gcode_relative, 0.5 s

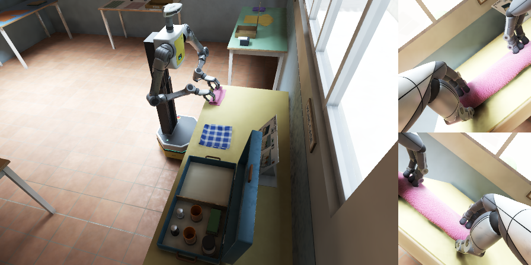R 417 -108 28, 47 9 -88, 87 16 47, 33, tips 15 27 134, 25 76 136, 7 76 135, -11 74 131. L 419 72 28, 47 -7 -88, -87 14 -47, 33, tips 15 -27 134, 25 -75 136, 7 -76 135, -11 -75 132. Base. Camera 819 -1765 1326, -22 67 -71, 96 26 -5

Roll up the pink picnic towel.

T1 G91 G1 X7.7 Y-0.6 Z1.9 A1.2 B-8.5 C-0.1 S17.4
T1 M100 (thumb) 1.4 5.9 -0.4
T1 M100 (index) 0.1 -8.0 0.4
T1 M100 (middle) 0.0 -8.9 -0.2
T1 M100 (ring) 0.1 -6.0 0.1
T2 G91 G1 X5.8 Y-0.2 Z1.0 A-1.5 B-8.3 C0.1 S17.3
T2 M100 (thumb) 1.4 -6.2 -0.1
T2 M100 (index) 0.1 8.2 0.4
T2 M100 (middle) 0.0 8.0 0.2
T2 M100 (ring) 0.1 6.0 0.1
